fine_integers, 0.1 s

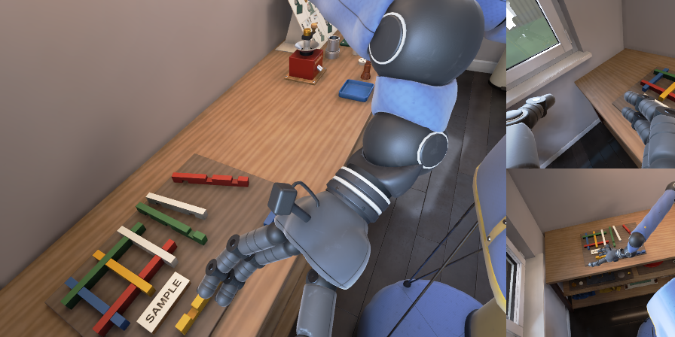R 515 378 253, 47 73 -50, 66 -66 -35, 119, tips 0 -74 177, 15 68 178, -15 68 178. Camera 437 447 590, 31 -63 -71, -93 -35 -9
51490,37809,25325,-21701,-6552,-10000,11929,0,-7368,17678,1517,6811,17815,-1517,6811,17815

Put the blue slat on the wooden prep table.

52476,33380,25256,-21888,-2841,-8276,10299,0,-6668,17678,1517,5611,17815,-1517,5611,17815
